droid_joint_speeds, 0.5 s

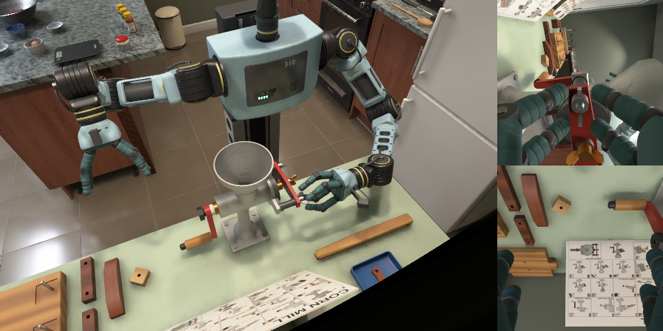R joints 115 122 -72 125 100 -100 -86, 300 -490 292, 50 0 -87, 0 100 0, 112, tips 19 -66 131, 19 66 131, -19 66 131, -19 -66 131. L joints 33 29 -46 99 -58 47 -80, 451 -70 170, -1 -100 -1, -11 -1 99, 19, tips 19 17 131, 19 -18 131, -19 -18 131, -19 18 131. Torso joints 701. Base. Camera 835 -348 832, -62 21 -76, 37 93 -5

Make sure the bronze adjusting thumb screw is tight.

[0.00, 0.00, 0.00, 0.00, 0.00, 0.00, 0.00, 0.00, 0.000, 0.000, 0.000, 0.000, 0.000, 0.000, 0.000, 0.000, 0.000, 0.000, 0.000, 0.000, -0.03, 0.25, -0.06, 0.18, 0.21, -0.07, 0.78, 0.83, 0.000, 0.000, 0.000, 0.000, 0.000, 0.000, 0.000, 0.000, 0.000, 0.000, 0.000, 0.000, 0.000, 0.000, 0.000, 0.000]
